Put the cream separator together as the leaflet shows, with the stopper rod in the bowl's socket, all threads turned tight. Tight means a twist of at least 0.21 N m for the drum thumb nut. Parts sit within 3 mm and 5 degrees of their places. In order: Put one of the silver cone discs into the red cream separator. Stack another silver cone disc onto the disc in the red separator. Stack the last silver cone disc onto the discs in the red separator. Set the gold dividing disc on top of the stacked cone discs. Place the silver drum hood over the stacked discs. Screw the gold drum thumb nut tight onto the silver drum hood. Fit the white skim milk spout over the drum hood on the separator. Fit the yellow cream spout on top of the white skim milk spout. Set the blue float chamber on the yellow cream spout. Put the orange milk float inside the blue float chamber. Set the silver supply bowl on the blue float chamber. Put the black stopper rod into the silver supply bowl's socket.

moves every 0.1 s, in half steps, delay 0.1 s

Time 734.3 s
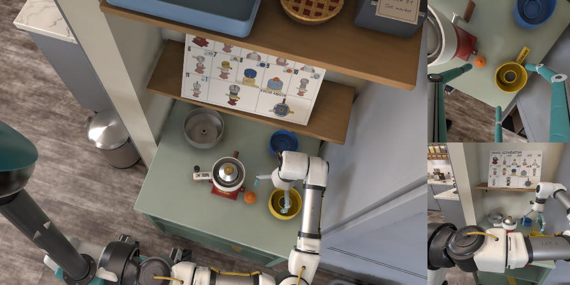C569 R561832331500600499594500466141t500423699i567539699m434538699e554777245

R559582480501536498500
R538564487501522498500
R522544493501514498500
R508526496
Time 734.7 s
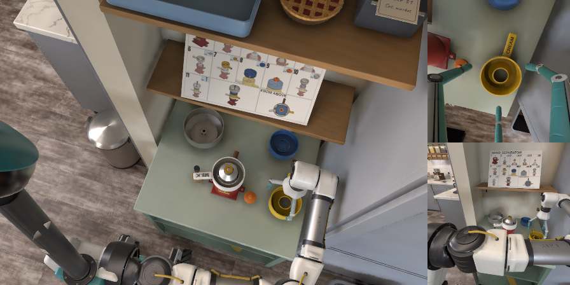C569 R571845328500600499586500448141t500423699i567539699m434538699e553779241

R502514497
R499506497
hold
R498498499
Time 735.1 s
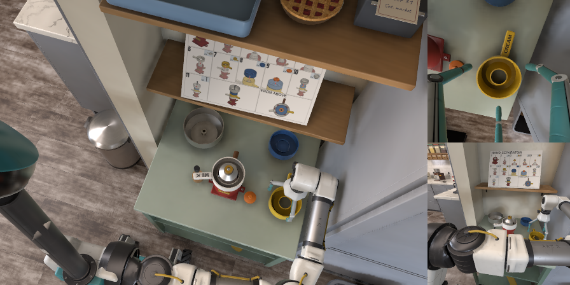C569 R572848327500600500585500447141t500423699i567539699m434538699e553779240

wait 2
R497510498502500501500
R496526495
R497542493
R497548493
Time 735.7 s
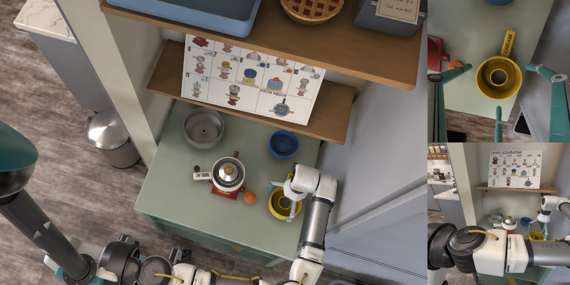C569 R572850327500600500585500447141t500423699i567539699m434538699e553779239

R498542496
R497532498
R497520498
R496512499
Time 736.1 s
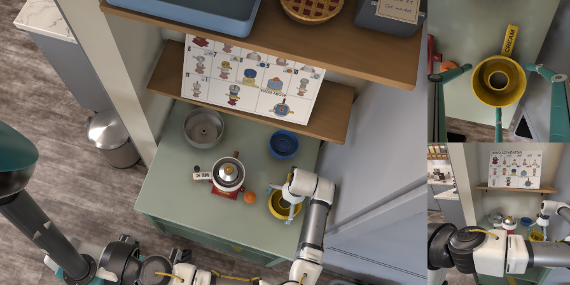C569 R572858327500600500585500447141t500423699i567539699m434538699e553780239

hold
hold
hold
Rt500505500i497498500m503498500
R498496499t500507500i495497500m505497500
